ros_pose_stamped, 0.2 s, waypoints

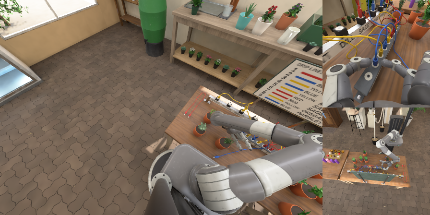R 537 -175 68, 34 -82 -47, -92 -39 1, 24, tips 0 -24 157, 30 124 157, 0 23 160, -30 124 158. Base. Head 35 61. Camera -6 194 857, 40 28 -87, 57 -82 0
pose: {position: {x: 0.5373, y: -0.1747, z: 0.0678}, orientation: {x: 0.714, y: -0.473, z: 0.429, w: 0.289}}
gripper: {position: 0.0239}
thumb: {thumb_x: 0.0000, thumb_y: -0.0245, thumb_z: 0.1575}
index: {index_x: 0.0303, index_y: 0.1244, index_z: 0.1573}
middle: {middle_x: 0.0000, middle_y: 0.0227, middle_z: 0.1602}
ring: {ring_x: -0.0303, ring_y: 0.1239, ring_z: 0.1575}
base: {forward: 0.0000, left: 0.0000, turn_left: 0.000}
head: {pan: 0.612, tilt: 1.061}

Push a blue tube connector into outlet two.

pose: {position: {x: 0.5385, y: -0.1764, z: 0.0778}, orientation: {x: 0.714, y: -0.471, z: 0.427, w: 0.292}}
gripper: {position: 0.0244}
thumb: {thumb_x: 0.0000, thumb_y: -0.0243, thumb_z: 0.1575}
index: {index_x: 0.0303, index_y: 0.1253, index_z: 0.1562}
middle: {middle_x: 0.0000, middle_y: 0.0238, middle_z: 0.1603}
ring: {ring_x: -0.0303, ring_y: 0.1241, ring_z: 0.1573}
